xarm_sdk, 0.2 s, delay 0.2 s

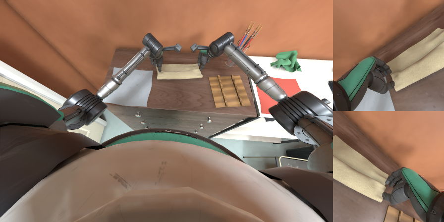R 586 -113 219, -9 -2 -100, 98 18 -9, 25, tips 15 27 125, 21 67 125, 4 66 126, -12 67 122, -27 69 109. L 543 122 216, -11 -2 -99, -98 -18 11, 24, tips 15 -27 124, 21 -67 125, 4 -66 125, -13 -67 121, -28 -69 109. Base. Head 9 66. Camera 71 9 720, 38 6 -92, 15 -99 0
right.set_servo_cartesian([586.0, -112.8, 218.7, -174.7, 0.3, 100.5])
right.set_gripper_position(219)
right.move_thumb(14.9, 26.8, 124.6)
right.move_index(20.9, 66.8, 125.4)
right.move_middle(3.7, 66.3, 125.5)
right.move_ring(-12.5, 66.9, 121.6)
right.move_little(-27.3, 69.1, 109.3)
left.set_servo_cartesian([543.0, 122.1, 215.7, 173.8, -0.1, -79.5])
left.set_gripper_position(214)
left.move_thumb(15.0, -27.3, 124.3)
left.move_index(20.7, -66.6, 125.4)
left.move_middle(3.8, -66.3, 125.1)
left.move_ring(-12.7, -66.7, 121.2)
left.move_little(-27.8, -68.9, 109.1)
base.move(0.0, 0.0, 0.0)
head.move(8.6, 65.8)

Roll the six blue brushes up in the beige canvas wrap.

right.set_servo_cartesian([559.6, -117.5, 214.6, -179.0, 0.2, 100.5])
right.set_gripper_position(222)
right.move_thumb(14.7, 27.3, 124.7)
right.move_index(20.9, 66.5, 125.3)
right.move_middle(3.8, 66.0, 125.5)
right.move_ring(-12.5, 66.3, 121.3)
right.move_little(-27.9, 68.4, 110.0)
left.set_servo_cartesian([516.9, 117.2, 212.9, 177.9, -0.3, -79.5])
left.set_gripper_position(217)
left.move_thumb(14.9, -26.6, 124.1)
left.move_index(20.7, -66.7, 125.3)
left.move_middle(4.1, -65.9, 125.2)
left.move_ring(-12.7, -67.2, 122.0)
left.move_little(-27.7, -69.0, 109.1)
base.move(0.0, 0.2, 0.0)
head.move(8.5, 65.7)
